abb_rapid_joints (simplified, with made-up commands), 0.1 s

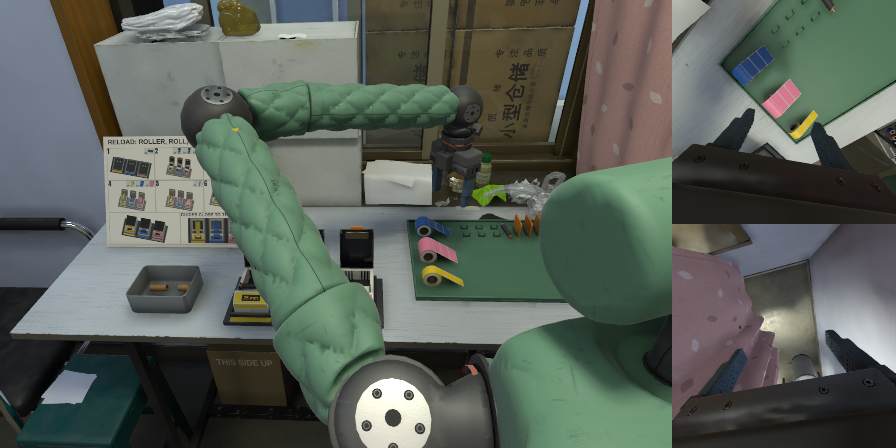R joints -29 128 28 94 122 -82 20, 755 -520 276, 0 0 -100, 0 -100 0, 110. L joints 117 35 -108 108 110 -82 16, 714 76 187, 0 1 -100, -79 -61 -1, 79. Torso joints 457. Base. Camera -219 263 726, 83 8 -56, 6 -100 -4
T_ROB_R: MoveAbsJ [-29.2,127.7,28.3,93.7,121.9,-81.8,20.2], v10, fine, tool0;
T_ROB_R: g_MoveTo 110.0;
T_ROB_L: MoveAbsJ [117.1,35.1,-107.7,108.2,109.9,-82.3,15.9], v10, fine, tool0;
T_ROB_L: g_MoveTo 78.8;
Set_torso [456.8];
Set_base [0.0,0.0,0.0];

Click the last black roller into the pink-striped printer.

T_ROB_R: MoveAbsJ [-29.2,127.7,28.3,93.8,121.9,-81.7,20.2], v10, fine, tool0;
T_ROB_L: MoveAbsJ [115.0,29.3,-106.7,102.6,109.7,-81.6,7.9], v400, fine, tool0;
Set_torso [457.9];
